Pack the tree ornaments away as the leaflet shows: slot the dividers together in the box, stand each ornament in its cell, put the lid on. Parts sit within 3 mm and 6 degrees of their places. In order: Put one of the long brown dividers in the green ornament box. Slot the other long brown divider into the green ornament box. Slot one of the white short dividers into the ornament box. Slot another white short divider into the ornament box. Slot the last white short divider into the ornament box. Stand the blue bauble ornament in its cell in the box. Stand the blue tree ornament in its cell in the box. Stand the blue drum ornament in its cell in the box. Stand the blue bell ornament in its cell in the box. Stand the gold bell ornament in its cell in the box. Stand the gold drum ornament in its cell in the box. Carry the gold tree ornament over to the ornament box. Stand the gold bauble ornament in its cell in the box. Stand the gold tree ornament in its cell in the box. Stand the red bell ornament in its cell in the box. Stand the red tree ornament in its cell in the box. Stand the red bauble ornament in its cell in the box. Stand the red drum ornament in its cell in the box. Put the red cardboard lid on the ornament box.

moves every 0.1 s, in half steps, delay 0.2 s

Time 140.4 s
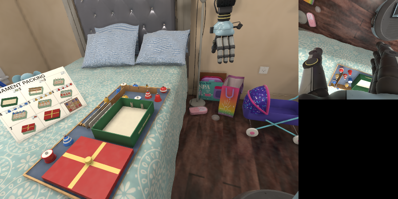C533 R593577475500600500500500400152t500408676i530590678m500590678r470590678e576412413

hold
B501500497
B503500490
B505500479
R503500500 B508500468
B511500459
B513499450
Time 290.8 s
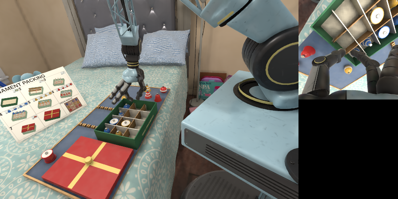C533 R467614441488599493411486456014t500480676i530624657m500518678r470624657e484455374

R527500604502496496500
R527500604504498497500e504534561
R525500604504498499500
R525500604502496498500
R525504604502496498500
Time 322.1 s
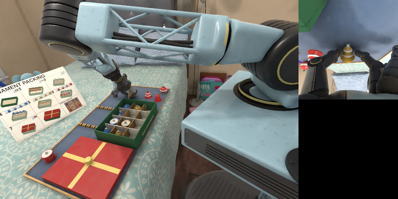C533 R451632482517586547411493545038t500468676i530625657m500530678r470624657e451509354

R500506500
R500508500
R500506500
R500500500
hold
hold
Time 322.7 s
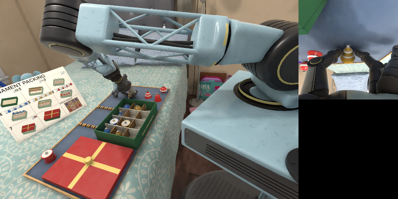C533 R451633482517586547411493545038t500468676i530625657m500530678r470624657e451510354

hold
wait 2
Rt500503500m500496500
Rt500505500m500494500
Rt500505500m500494500
Rt500505500m500494500
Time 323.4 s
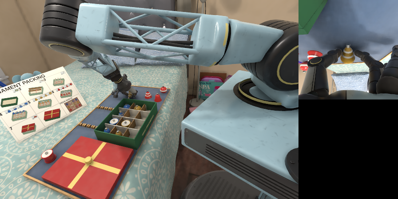C533 R451633482517586547411493545035t500469676i530625657m500528678r470624657e451510354

Rt500505500m500494500
Rt500502499i500499501m500496498
Rt500505498i500495505m500493497r500497503
Rt500503499i500493506m500495498r500494505
Rt500504499i500493506r500494505
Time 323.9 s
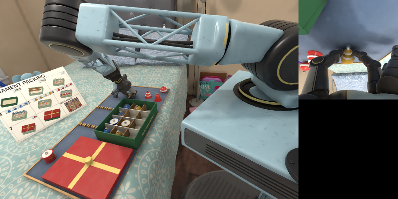C533 R451633482517586547411493545025t500474676i530624657m500522678r470624657e451510354

Ri500495504r500495504
Ri500495504r500495504
hold
hold
R502490500496500503500m500494498r500498501
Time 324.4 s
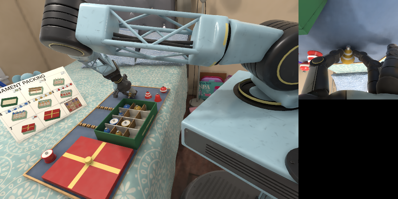C533 R451633482517586547411493545024t500474676i530615665m500522678r470616664e451510354

R502482500487500508500r500498501
R504482502478498515500i500499500r500497502
R503488506471496519500t500504499i500499501r500495503
R503490506469496522500t500505499i500497502m500493498r500494504
R505488507467498522500i500495503m500492498r500494504
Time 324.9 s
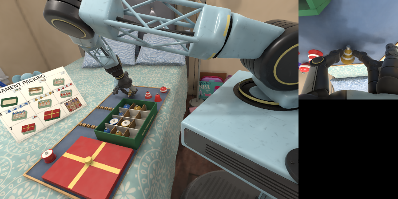C533 R451630482510592537411491545024t500474676i530612667m500522678r470612667e455500362

R505488507467496522500i500497502r500494504e565442611
R503492508467496522500i500496502e565456609
R505492509467496524500i500496503
R505494507467494524500
R505494507467494522500
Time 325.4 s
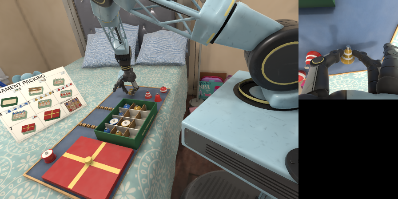C533 R451628483490599510412487545023t500475676i530607670m500521678r470604672e470484389

R503496506465494522500i500501499m500493498r500499500
R503498506465494522500
R507500509465494522500
R505500507467494522500i500498501r500498501
R505502507467494520500
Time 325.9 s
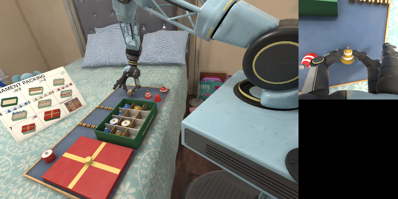C533 R452627484472594480412483544023t500475676i530606671m500521678r470602673e484484412

R503504504465494520500
R503506506463494520500i500498501
R503506506463494520500
R503506504466494518500
R503506504472494515500i500498501
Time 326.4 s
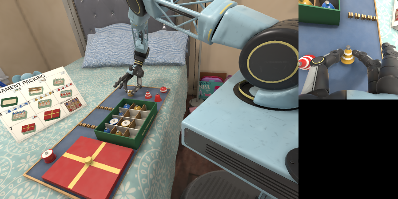C533 R452627485459577451412481544023t500475676i530604672m500521678r470600674e495497431

R503506504478496511500
R502504500487498506500
R500502500494500503500
Ri500498501
hold
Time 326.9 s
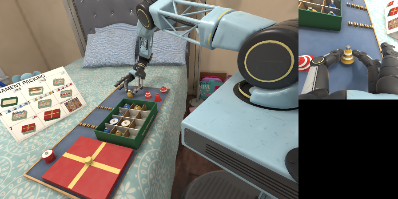C533 R452628485455562436412481544023t500475676i530602673m500521678r470600674e503512442

R500502498
R500504498
R500508500
R500510500
R500510500
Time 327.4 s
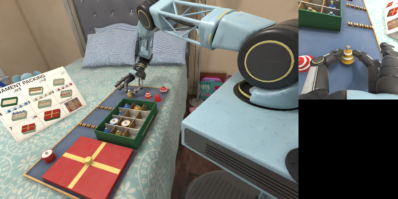C533 R452629485454561436412481544023t500475676i530600674m500521678r470600674e504513443

R500498498
hold
R498498498
hold
hold
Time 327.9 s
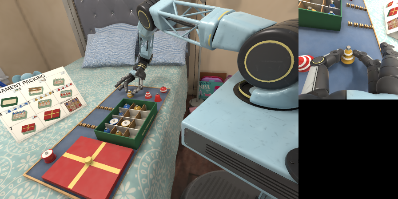C533 R452629485454561436412481544023t500475676i530600674m500522678r470600674e503513443

hold
Rt500502499m500496499
Rt500501500m500499500
Rt500499500m500501500
hold
Rt500499500m500501500
Rt500498500m500501500
Rt500494500i500502499m500505500r500502499
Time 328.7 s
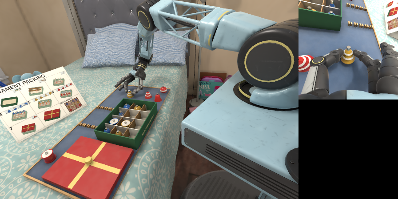C533 R452629485454561436412481544026t500474676i530600674m500523678r470600674e503513443

Rt500492500i500513492m500509500r500513492
Rt500490500i500516490m500511500r500516490
Rt500491500i500516489m500510500r500516489
Ri500512491r500512491
Ri500508493r500508493
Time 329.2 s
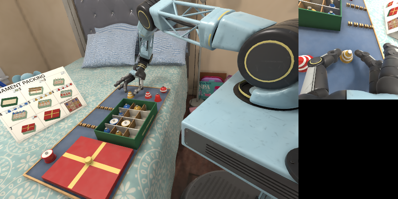C533 R452629485454561436412481544041t500466676i530611668m500531679r470611668e503513443

Ri500505495r500505496
Ri500503497r500503497
R500492500
R500480500
R500470500502500500500
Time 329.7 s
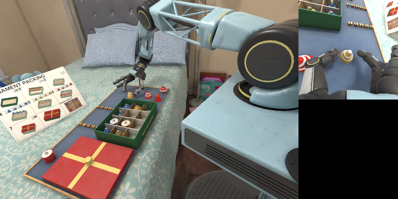C533 R452629485454561436412481544053t500461676i530623658m500538679r470625657e503513443

R500470498504500499500r500503497
R498472498509502493500r500503497
R498476498518504486500r500503497
R498474498526504483500r500506494
R499474496531502480500r500507494
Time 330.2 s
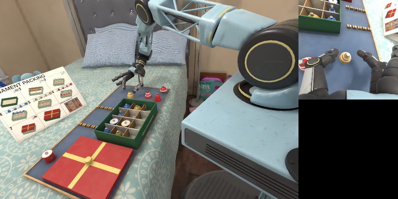C533 R452623485455564438412481545054t500460676i530624657m500538679r470618662e502506440

R499474496531502480500
R499474496531504480500r500504497
R498472498531504480500r500503497
R497474496531504478500
R497476496531504478500
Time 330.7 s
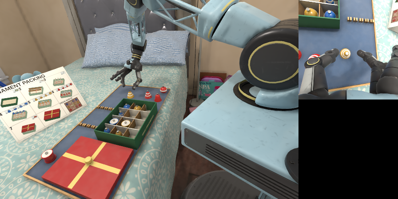C533 R452616485465584459411485544054t500460676i530624657m500538679r470623659e492487424

R499476496533504478500e464456417
R499476496533504480500
R497476496531504480500
R497478496529504481500
R497482496524502485500
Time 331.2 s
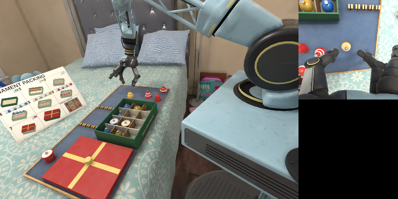C533 R452610485481597487411488544054t500460676i530624657m500538679r470625657e483475403

R498490498516502488500
hold
R500500502
hold
hold
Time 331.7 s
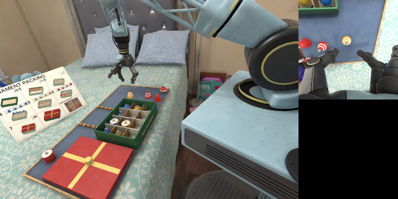C533 R452606484492600504411491545054t500460676i530624657m500538679r470625657e476473388

R498512498500490500500t500504500m500496500
R498522500500478500500t500508500m500492500
R500530502500470500500t500511500m500489500
R500532500500464498500t500512500m500489500
R498530500500462498500t500503499i500499501m500495499r500499501e507510525
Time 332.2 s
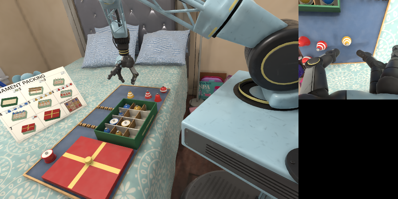C533 R452608484492600503408492538047t500463676i530624657m500534679r470625657e476473390

R496526500500462500500t500506498i500495504m500491497r500493506
R500520502500470500500t500503500i500501500m500497500r500501500
R500514500500478500500t500502500i500501500m500498500r500501499
R500506500500488500500t500504499i500496504m500495499r500496503
R502500500500496500500t500501500i500500499m500501500r500502499
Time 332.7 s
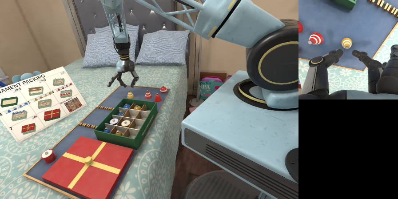C533 R451616485493600501400493505024t500474675i530622659m500521677r470621660e477476396

R500500500t500502500i500500499m500497500r500501500
Rt500499501i500505496m500503501r500504497
R500502500i500505496r500501499
R500516500
R498532500
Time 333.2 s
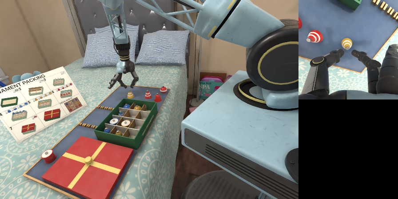C533 R451617484493600500400493500020t500476675i530620661m500520677r470624657e478477396

R498536500r500502498
R500530500r500503497
R500516500
R500506500
hold
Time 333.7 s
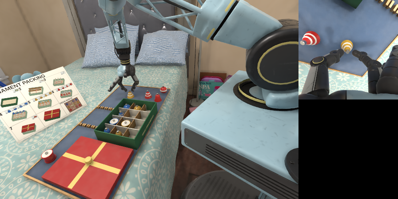C533 R451624484493600500400493500023t500475676i530625657m500522678r470622659e476481398

hold
Rt500502500m500499500r500502498
Rt500505500m500496500
hold
Rt500505500m500496500r500503497
Rt500505500m500496500
Rt500505500m500496500
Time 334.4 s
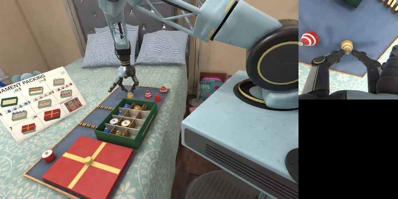C533 R451625484493600500400493500017t500479676i530625657m500519678r470621660e476481398

Rt500505500m500496500
Rt500502500m500495500
Rt500503499i500499501m500495498r500503497
Rt500506497i500496504m500490496r500500499
Rt500509496i500492507m500486494r500496503
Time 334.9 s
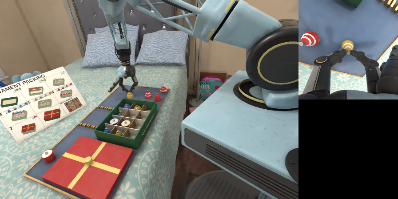C533 R451625484493600500400493500008t500483676i530625657m500515679r470621661e476481398

Ri500492507r500494505
Rt500510496i500492507m500486494r500495504
R500498500i500492506r500496503
Ri500493505
R500496500
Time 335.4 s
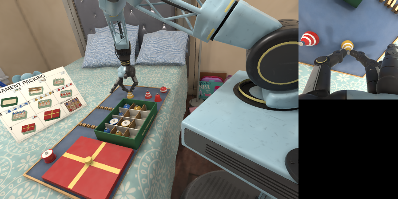C533 R451625484493600500400493500006t500485675i530615666m500514678r470612668e476481398

R500496500i500499501r500498501
R500494500
R500492500
Rr500496502
hold
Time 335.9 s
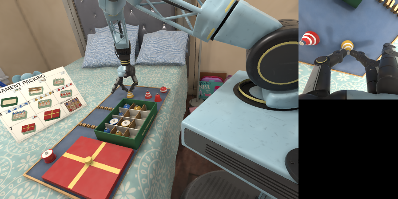C533 R451624484493600500400493500006t500485675i530608670m500514678r470608670e476481398

Rr500495503
Rr500495503
R502494500t500508497i500499500m500487495
R500472500t500507498m500489496e508480497
R500442500500498500500t500506498i500498501m500491496e516462488
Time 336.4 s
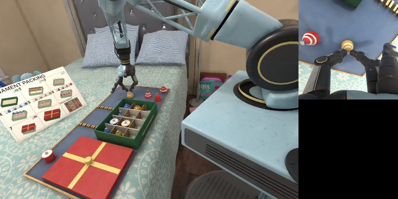C533 R451623484493600500400493500006t500485675i530608670m500514678r470602674e476481398

R503416494500492500500t500505498i500495503m500492497
R504408482500484500500m500493497r500500499
R508432449500480500500t500504498i500498501r500501499
R513466415498478500500m500493498
R515490397498478498500t500504499i500501499m500494498e521442446
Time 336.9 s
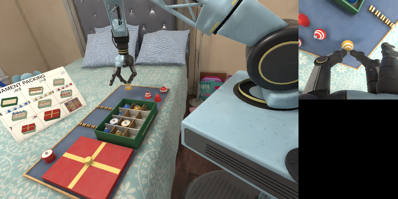C533 R451605482492600500401492492007t500484676i530603673m500515678r470600674e480469393

R517498393500478498500r500502499
R518500391500478500500t500504499r500503498
R516498391498478500500i500501499
R515498393498478498500
R517500393498478498500i500502499r500502499e526460453
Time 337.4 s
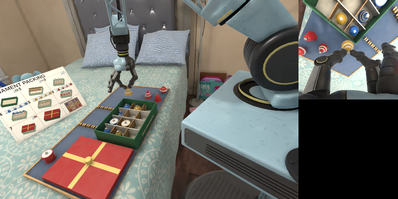C533 R456602453492600499405492471007t500484676i530603672m500515678r470603672e486453378

R517502393498480500500i500502499r500502499e529460459
R519504398498482500500e525466461
R515512413498482498500i500501499r500501499e516478470
R510518437498484498500
R504514468
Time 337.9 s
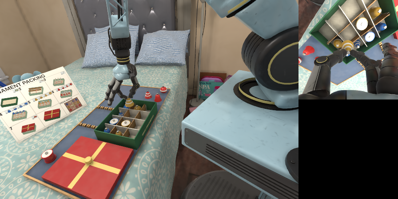C533 R460603425493600497412492454007t500484676i530605671m500515678r470605671e494442366

R501504490500498500500
hold
hold
R502520502
R502544502500500498500
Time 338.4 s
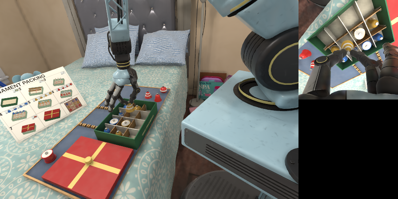C533 R461605419493600497415493449007t500484676i530606670m500515678r470606670e495441363

R502562502
R500566500
R502554500
R500536500
R500522500
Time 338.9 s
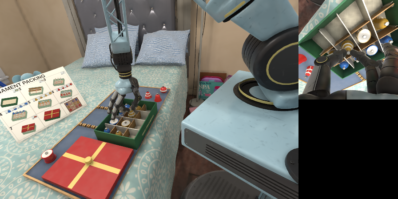C533 R461619419495600497414494449007t500484676i530606670m500515678r470606670e488448369

R500516500e500508520
R500508500
hold
hold
hold
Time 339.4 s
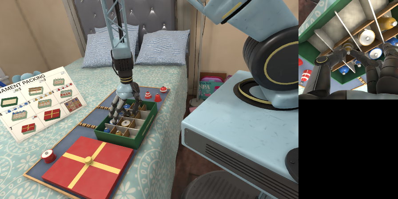C533 R461624419495600497414494449007t500484676i530606670m500515678r470606670e486452373

Rt500503499m500496499
Rt500501500m500499500
Rt500499500m500501500
hold
Rt500499500
Rt500499500m500501500
Rt500497500m500502500
hold
Ri500503498r500503498
Ri500511493r500511493
Ri500513491r500512492
Ri500512491r500512492
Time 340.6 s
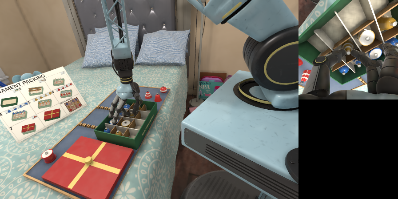C533 R461624419494600497414494449014t500480676i530607670m500518678r470607670e486452374

R500498500i500508494r500509493
R500496500i500505496
R502492500i500503498r500503497
R502472500500502500500
R503452504500506500500
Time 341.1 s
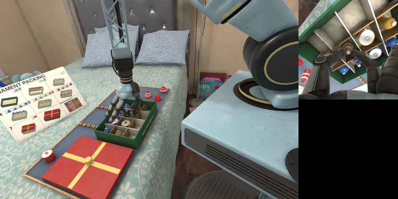C533 R461624419494600497414494449015t500480676i530624658m500518678r470623659e486452373

R521452525500516498500
R540466549500526498500
R556486569500530498500
R563496578500530498500e511504544
R565500581500530498500e510508550
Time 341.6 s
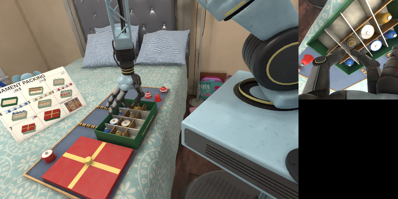C533 R466614425494600498409494459015t500480676i530624657m500518678r470624657e490446369

R566500583500530498500e508512547
R566500583500530498500e504516545
R564500583500530498500e504518547
R564504583502530498500e504520549
R563510576500528496500e502526551
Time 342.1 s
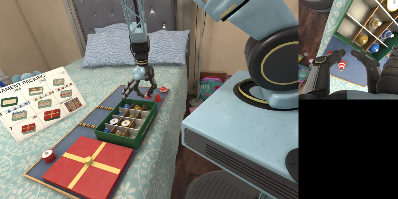C533 R483613446495600499401495486015t500480676i530624657m500518678r470624657e493449382

R551518561500524498500
R535524543500520498500
R517516522502512498500
hold
hold
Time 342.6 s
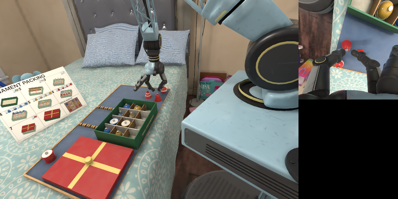C533 R498617464497600500401497511015t500480676i530624657m500518678r470624657e493456395

hold
R500518502t500499500m500501500
R498534502t500495500m500504500
R498540502
R498532500
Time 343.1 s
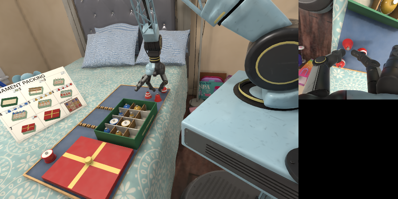C533 R499619465498600501401498513015t500480676i530624657m500518678r470624657e492458396

R500516500
hold
hold
R500500500
Rt500503500m500498500
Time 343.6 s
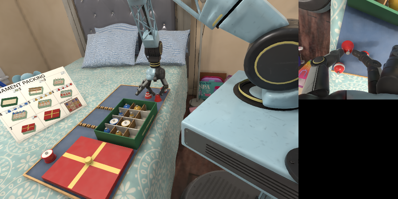C533 R498626466498600501401498512023t500475676i530624657m500522678r470624657e491462400

Rt500506500m500494500
hold
Rt500506500m500494500
Rt500503499m500497499
Rt500505497i500497502m500492496r500497503
Ri500495504r500494505
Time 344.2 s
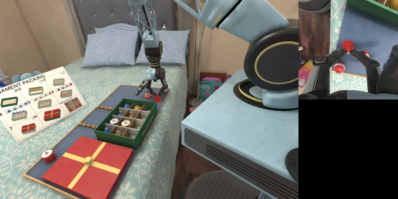C533 R498626466498600501401498512015t500480677i530624657m500518679r470624657e491462400

Rt500506498i500493506m500491497r500493506
Ri500493505m500494499r500492506
Ri500492506r500493505
R500500500r500494504
R500500500i500496503
R500498500
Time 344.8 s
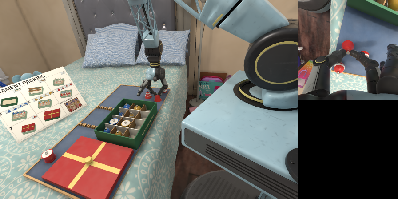C533 R498625466498600501401498512008t500482675i530614665m500514677r470615665e491462400

R500494500
R500492500
Rt500505498i500498501m500493497r500497502
Rt500506498i500496502m500491497r500495503
Rt500507498i500494503r500494504
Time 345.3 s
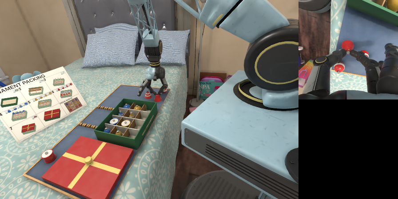C533 R498624465498600501401498512008t500483675i530611668m500514678r470612667e491461399

Ri500494504m500490496r500493504
R502496500t500508497i500494504m500488495r500493504
R502474500t500507498i500493504m500490496r500492504
R500448500500502500500t500505498m500492497r500493503
R498422500500510500500i500496502m500493497r500495502e516454456
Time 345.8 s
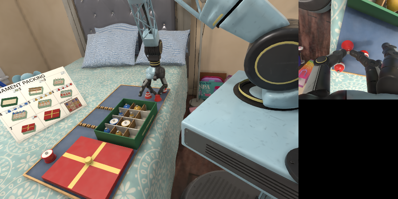C533 R498624466498600501401498512007t500483675i530603672m500514678r470603672e491461399

R497412494500516500500t500504499m500494498r500499501
R488426466500524500500i500500499r500502500
R476454437498530498500t500503499i500502499r500503499
R466478415498530498500i500504498m500495498r500504498
R463494407500530498500i500505498r500504498
